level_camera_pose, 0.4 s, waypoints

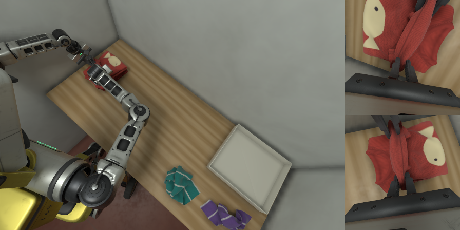R -334 798 522, -17 86 47, 71 -23 67, 16. L -421 795 613, 25 96 12, -59 25 -76, 15. Base. Camera 1653, 7 94 35, 100 -8 0
R417700381483586547571477567016 L395699403525596512441525424015 B500500500

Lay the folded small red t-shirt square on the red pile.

R416699380480587545570480569032 L394699402523597509440522423031
